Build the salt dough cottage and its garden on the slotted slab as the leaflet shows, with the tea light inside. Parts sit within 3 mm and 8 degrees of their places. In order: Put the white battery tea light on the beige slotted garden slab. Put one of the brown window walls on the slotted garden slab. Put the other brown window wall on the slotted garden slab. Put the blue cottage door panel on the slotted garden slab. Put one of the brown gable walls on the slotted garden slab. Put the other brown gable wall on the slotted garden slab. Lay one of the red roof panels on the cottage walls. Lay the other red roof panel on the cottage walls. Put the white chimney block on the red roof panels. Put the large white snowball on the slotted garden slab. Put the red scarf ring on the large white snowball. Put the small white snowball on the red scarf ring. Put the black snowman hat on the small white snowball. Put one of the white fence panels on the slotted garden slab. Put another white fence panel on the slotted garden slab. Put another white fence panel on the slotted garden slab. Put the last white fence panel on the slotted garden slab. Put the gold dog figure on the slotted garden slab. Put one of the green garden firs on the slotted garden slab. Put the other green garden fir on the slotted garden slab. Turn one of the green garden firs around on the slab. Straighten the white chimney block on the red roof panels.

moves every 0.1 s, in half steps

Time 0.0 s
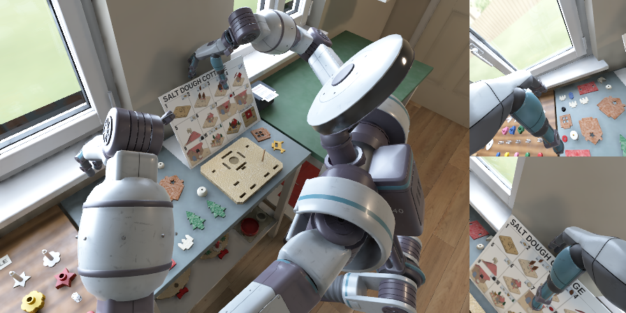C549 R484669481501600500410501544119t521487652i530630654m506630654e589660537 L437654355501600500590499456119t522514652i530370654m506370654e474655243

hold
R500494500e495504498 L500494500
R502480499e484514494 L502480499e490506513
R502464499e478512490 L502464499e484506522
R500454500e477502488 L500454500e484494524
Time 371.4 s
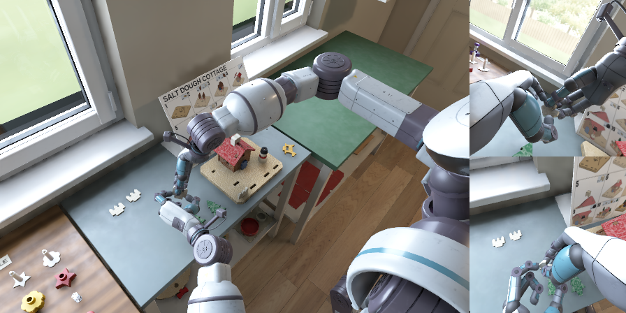C549 R466709385477580444487554583003t523549652i530574654m506572653e581638450 L466714384495545589598520495024t525473633i525411636m509445580e513715222

Rt501521491i499485494m500493497 Lt500501499
Rt501521492i499484494m500492497 Lt500501499i500498500
Lt500502500i500498500
Lt500504502i500496500
Lt498506506i499495504m500501504
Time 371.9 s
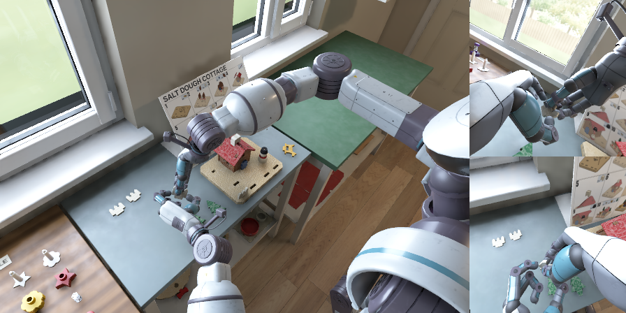C549 R466709385477580444487555583002t523550652i529573654m505571653e581638450 L465714384495545589598520496030t525476634i525408636m509445580e512715222

L500498497t499504505m500500507
L502490480m500500507
R503500500 L503482463t499500500m500500507
R511500501506496500500 L503476453m500501506
R524500506511492501500 L504476455e496458451
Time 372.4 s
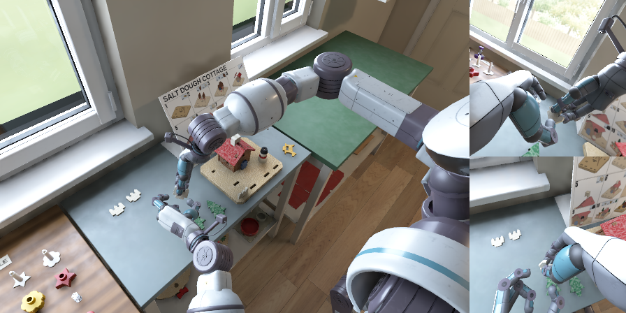C549 R467710385478581445485552584002t523550652i529573654m505571653e582638450 L466710376494545589598520496034t523479638i524404640m509446591e513711216

R542500512518484500500 L502484472
R557502518524478501500
R566504520527474501500e531464521
R571504522528474500500
R569502517528474500500 Lm500499501
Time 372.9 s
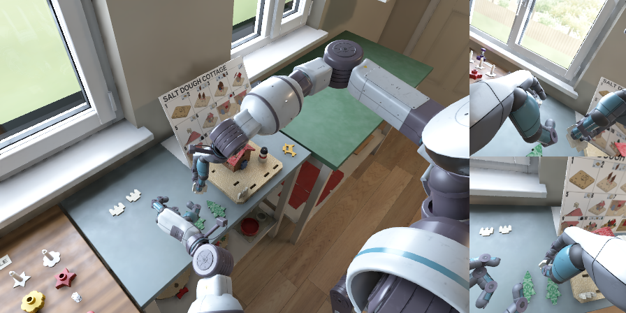C549 R483711391487591461467533589002t523550652i529573654m505571653e589631456 L466709374495545589598520496033t523479638i524404640m509446592e512707212

R569504517528474500500
R568504519530474498500e534466519
R569504520530474498500t502520491m501492496e530462514 L500500500
R569504517530474501500e534462516
R571506516528474500500
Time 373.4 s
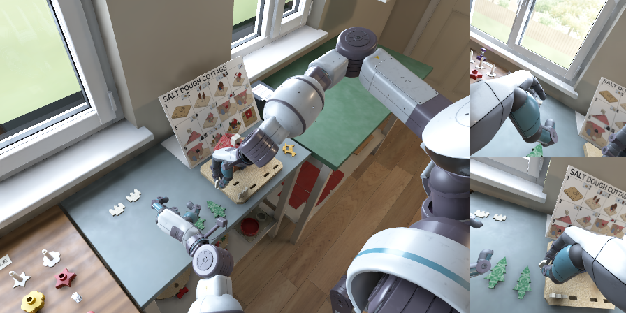C549 R502712397492598484446509584001t523550652i529573654m506571653e598622460 L466709374495545589598520496034t523479638i524404640m509445593e512707212

R571504519528474500500
R571506519530474498500
R571508519530474498500e529472510
R569508517528474500500e529474507
R567510517528476500500e532480513
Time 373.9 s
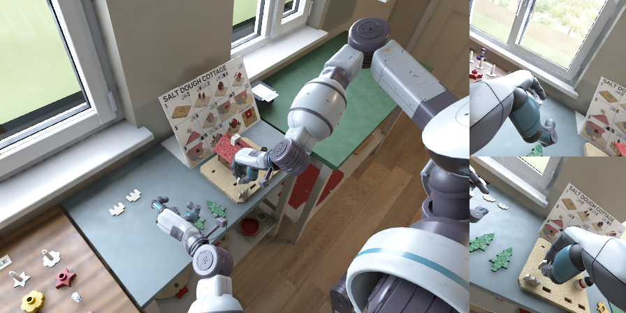C549 R520713403492599509428489569001t523550652i529573654m506571653e607616464 L466709374495545589598520496034t523479638i524404640m509445593e512707212

R564512517526478499500e527490511
R550526513520482499500e515500508
R533536509513488500500
R517542504507494499500
R504530502
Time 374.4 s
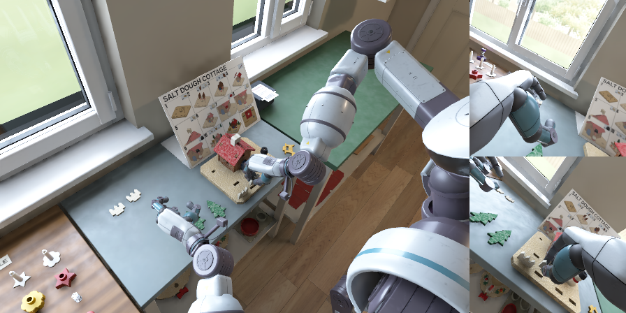C549 R529721406490597521421480557001t523550652i529573654m506571653e611618465 L466709374495545589598520496034t523479638i524404640m509445593e512707212

R500518500t502520492i501486495
hold
hold
hold
hold
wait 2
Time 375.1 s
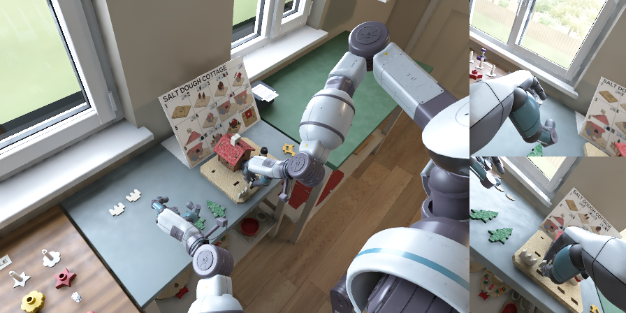C549 R529722406491597521421480558002t524549652i531572654m506571653e610620465 L466709374495545589598520496034t523479638i524404640m509445593e512707212

R500506500503500503500
R500514500505502506500
R502518499e487514498
R502514499503500503500t502520492m500491495
R500510500
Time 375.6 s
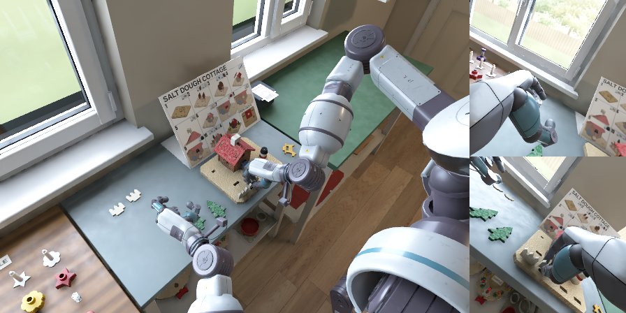C549 R529725406487596524422476557001t524549652i531572654m506570652e608622465 L466709374495545589598520496034t523479638i524404640m509445593e512707212

hold
R500506500
hold
hold
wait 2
R498502501
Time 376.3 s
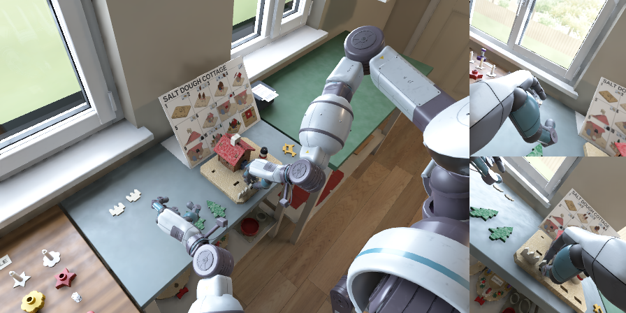C549 R529725405487596524422475557001t524549652i531573654m505570652e608623465 L466709374495545589598520496034t523479638i524404640m509445593e512707212

R500500500499500498500
hold
R503500497
R505500496
R505502496
